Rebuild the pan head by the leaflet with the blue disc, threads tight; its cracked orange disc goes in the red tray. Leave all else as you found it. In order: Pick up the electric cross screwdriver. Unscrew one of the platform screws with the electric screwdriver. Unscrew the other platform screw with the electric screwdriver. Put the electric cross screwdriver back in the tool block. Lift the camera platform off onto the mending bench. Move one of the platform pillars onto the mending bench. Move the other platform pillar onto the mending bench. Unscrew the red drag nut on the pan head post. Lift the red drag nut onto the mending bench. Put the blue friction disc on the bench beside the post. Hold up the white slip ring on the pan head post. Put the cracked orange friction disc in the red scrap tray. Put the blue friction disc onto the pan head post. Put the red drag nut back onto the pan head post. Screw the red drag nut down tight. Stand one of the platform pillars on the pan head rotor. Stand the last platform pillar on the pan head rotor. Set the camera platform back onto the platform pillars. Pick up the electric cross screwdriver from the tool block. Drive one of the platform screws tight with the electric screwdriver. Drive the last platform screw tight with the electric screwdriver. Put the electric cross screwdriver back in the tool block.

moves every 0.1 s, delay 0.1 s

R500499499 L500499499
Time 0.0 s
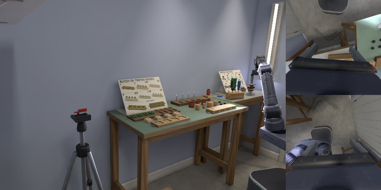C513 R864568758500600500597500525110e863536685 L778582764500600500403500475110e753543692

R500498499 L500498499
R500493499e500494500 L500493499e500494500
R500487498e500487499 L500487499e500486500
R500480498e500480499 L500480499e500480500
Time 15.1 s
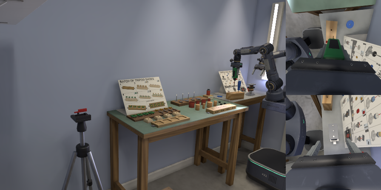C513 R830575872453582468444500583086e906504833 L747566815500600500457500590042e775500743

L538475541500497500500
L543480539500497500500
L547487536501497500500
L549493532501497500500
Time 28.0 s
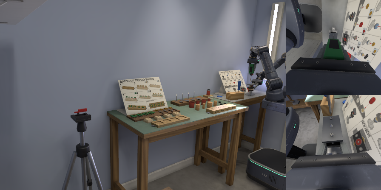C513 R820612864433557453443500582039e903522859 L808563856500600500443500583042e790505780

L500506498
L500505499
L500505499
L500503498
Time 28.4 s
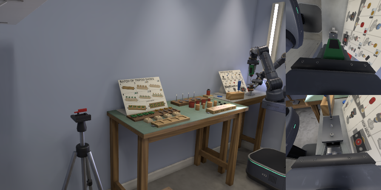C513 R820612864433558453443500582039e902522859 L808565856500600500443500582042e790505780

hold
hold
hold
L500503499
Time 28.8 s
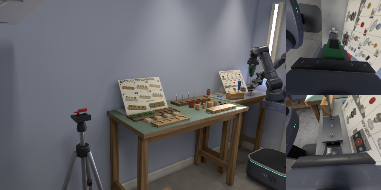C513 R820612864433557453443500582039e902522859 L808565856500600500444500583042e790505779

L500505499
L500506499
L500507498
hold
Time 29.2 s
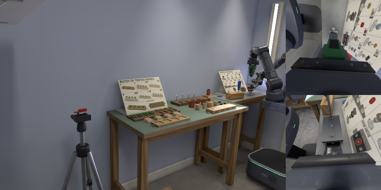C513 R820612864433558454443500582039e902522859 L808565856500600500443500582042e790505780

R500499499500500501500
hold
hold
hold
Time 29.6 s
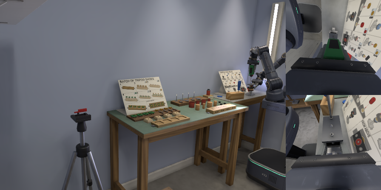C513 R820612864433558454443500582039e902522859 L808565856500600501443499582042e790505779

hold
L500507499
hold
hold
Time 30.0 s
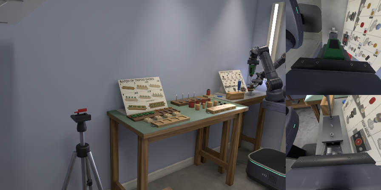C513 R820612864433558454443500582039e902522859 L808565856500600500443500582042e790505780

hold
L500507499
hold
hold
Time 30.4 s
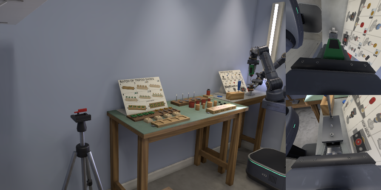C513 R820612864433558454443500582039e902522859 L808564856500600500443500582042e790505780

hold
hold
L500507499
hold
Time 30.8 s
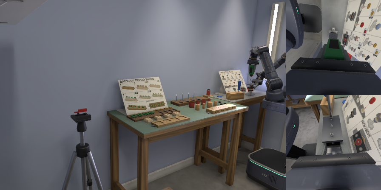C513 R820612864433558454443500582039e902522859 L808564856500600500443500582042e790505780

hold
hold
hold
L500507499
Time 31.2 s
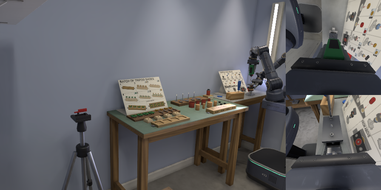C513 R820612864433558454443500582039e902522859 L808564856500600500443500582042e790505780

hold
hold
hold
hold
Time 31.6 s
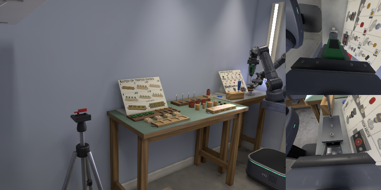C513 R820612864433558454443500582039e902522859 L808564856500600500443500582042e790505780

hold
hold
hold
hold
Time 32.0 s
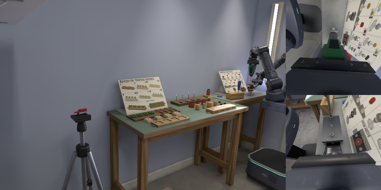C513 R820612864433558454443500582039e902522859 L808564856500600500443500582042e790505780

hold
R500499499500500501540 L500503498
R500499499500500501540 L500497498
R500499499500500501540 L499487498
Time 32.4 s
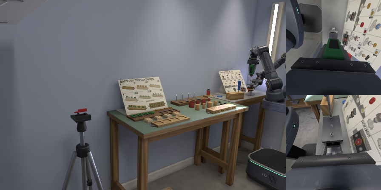C513 R820612865432557454443500582049e903522859 L808564856500600500443500582042e790505780

R500499498500500500540 L495477496
R500499498500500500540 L480477488500501500500
R500499498500500500532 L464484480500502500500
L450492473500503500500
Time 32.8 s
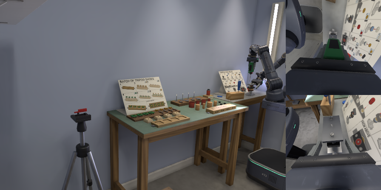C513 R820612864432557454443500582086e903522859 L801556852500600500445500583042e787503775

R499499499500501499500 L445494470500503500500
R500496500500505497500 L442495469500503500500
R500492500499510493500 L443496469500504501500
R500488501498516488500 L444498468500504501500
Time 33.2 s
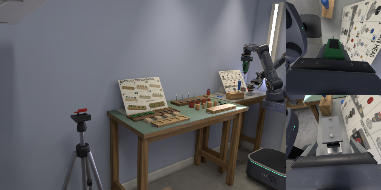C513 R820610865432560458450503586110e903519856 L777555840500600500449500586042e779501762

R500485501497521485500 L445500467499503500500
R500483502497525482500 L446505464499503500500
R501483502497526481500 L450512461500504501500
R501484501496526481500 L458520459500504501500
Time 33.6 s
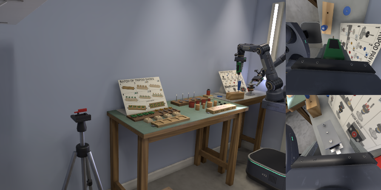C513 R820604866438575477482515597110e901507842 L756558826500600500453500588042e775501750

R501485501496527480500 L462527457500503501500
R501487501496527480500 L469530458500503500500
R501487500496527480500 L475529461500503500500
R498485497496528480500 L483522471
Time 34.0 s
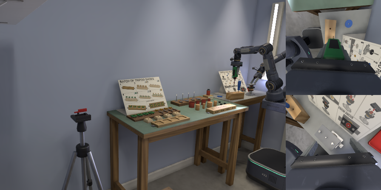C513 R820598866455589493525520595110e897501831 L742570809500600500458500591042e775500739

R494484494497528481500 L490514481500501501500
R490489491497528480500 L495506490
R489497489496527481500 L499501496
R490502489496525482500
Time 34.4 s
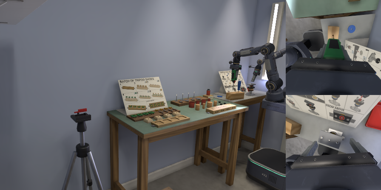C513 R816594863481598501563512577110e887499826 L739574804499600500458500591042e776500737

R493504491497522484500
R496505494498517488500e469503497
R499505496499511492500
R501503498499505496500
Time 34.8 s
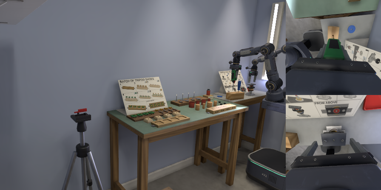C513 R814596861499600501581500558110e875500825 L739574804499600500458500591042e776500737

hold
hold
R501500499500500501500
hold
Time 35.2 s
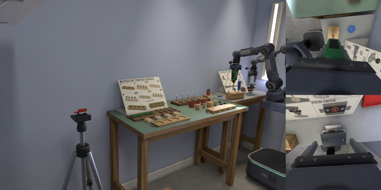C513 R814597861500600500582500557110e874501825 L739574804499600500458500591042e776500737

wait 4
R502499500 L502498501
L503498501
hold
hold
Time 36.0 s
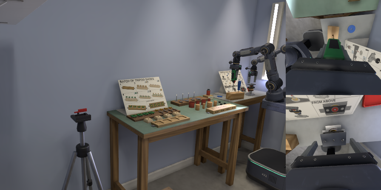C513 R814597861500600500582500557110e874500826 L739574805499600500458500591042e776500737

hold
R502506500 L502505499500501500500
R502513501 L503512499
R502514500 L503513499
R502511499 L502509499
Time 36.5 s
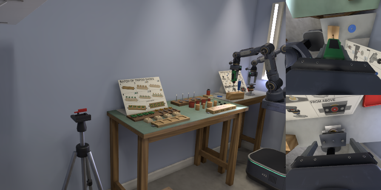C513 R815600861500600500582500557110e872501827 L740578805499600500459500591042e776500737

R502505499 L502508498
R501501500 L501508499
L501507499
L501506499
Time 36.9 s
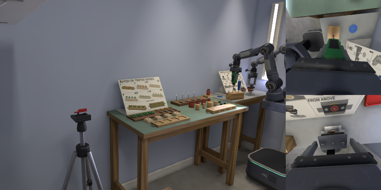C513 R815602861500600500582500557110e872501827 L740582804499600500459500591042e775500738

L501503500
hold
hold
hold
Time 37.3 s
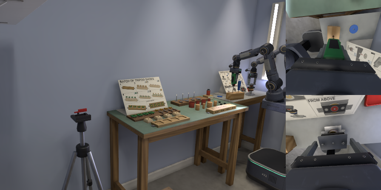C513 R815602861500600500582500557110e872501827 L740583804499600500459500591042e775500738

R501500499500500500470
hold
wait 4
R501499500
hold
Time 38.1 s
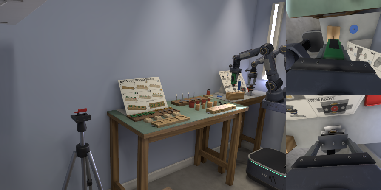C513 R815602861500600500582500557091e872501827 L740583804499600500459500591042e775500738

R501498500
R501496499
R501494499
R501494500
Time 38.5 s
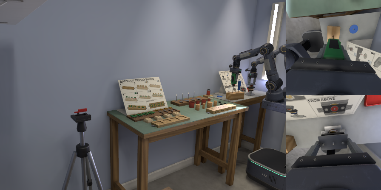C513 R815601861500600500582500557091e872501827 L740583804499600500459500591042e775500738

R501495500
hold
R501498499
hold
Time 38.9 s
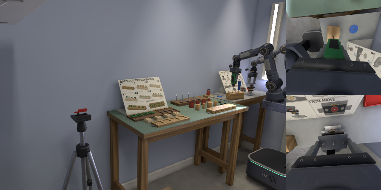C513 R815600861500600500582500557091e873501826 L740583804499600500459500591042e775500738

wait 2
R501488499 L502509499
R502477500 L502520499
R505472505 L501525499500500499500
R510474512 L501522500
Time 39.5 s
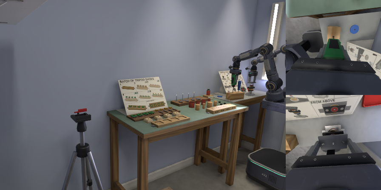C513 R815594861500600500582500557091e876500825 L740589804499600499459500591042e773501740

R521483524 L502517500
R531493536 L502510500
R537505543 L502504500
R537515544
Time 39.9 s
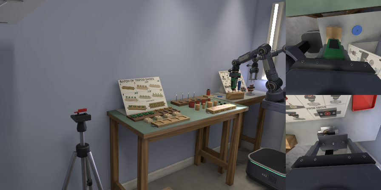C513 R822589870500600500582500557091e880500827 L740596804499600499459500591042e772501742

R534527541
R531536537
R529542535
R527543531
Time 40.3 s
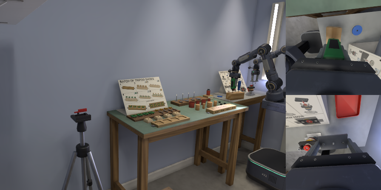C513 R838601890500600500582500557091e880505838 L740596804499600499459500591042e772501742

R521538525
R516532519
R509526510
R504523503
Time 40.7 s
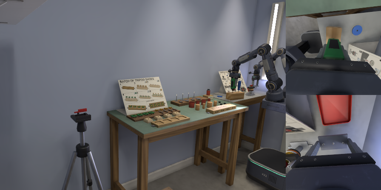C513 R845615899500600500582500557091e878510845 L740596804499600499459500591042e772501742

R502520499
R501518499
R501516499
R501514499
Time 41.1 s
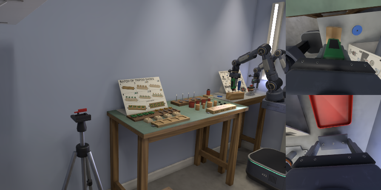C513 R846625900500600500582500557091e875514850 L740596804499600499459500591042e772501742

R500510500
R500507499
R500505500
R501505499
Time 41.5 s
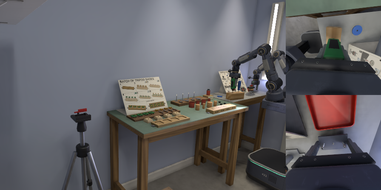C513 R846630900500600500582500557091e874516852 L740596804499600499459500591042e772501742

R501505499
R501505499
hold
hold
